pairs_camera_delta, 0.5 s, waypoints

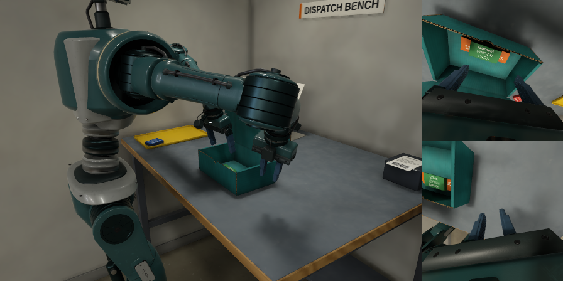R 168 97 909, -4 82 57, 83 35 -44, 31. L 41 17 1146, 24 85 47, -60 -25 76, 102. Base. Camera 519, -3 -94 -33

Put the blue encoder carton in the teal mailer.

R: position x=+0 y=+0 z=+0 rotation rx=-0.1 ry=+0.0 rz=+0.0 | L: position x=-72 y=-41 z=+98 rotation rx=+1.8 ry=-31.9 rz=-8.1 grip=-32 | base forward=+0 left=+0 turn_left=+0.0
